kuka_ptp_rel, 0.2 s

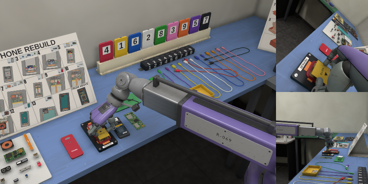R joints 24 85 122 39 -76 -80, 667 -142 26, 3 3 -100, 65 76 4, 14, tips 17 23 104, 17 72 105, 7 33 70, -8 29 64, -17 31 56. Torso joints 592. Base. Camera 363 553 851, 18 -75 -63, -96 -26 3

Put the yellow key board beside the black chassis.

PTP_REL {A1 1.27, A2 0.51, A3 -5.1, A4 -0.02, A5 -0.93, A6 -0.28}
GRIP(0.6)
SET_thumb({thumb_x -0.1, thumb_y -1.1, thumb_z 0.3})
SET_middle({middle_x 0.0, middle_y -0.1, middle_z 1.1})
SET_little({little_x -0.9, little_y -0.1, little_z 0.6})
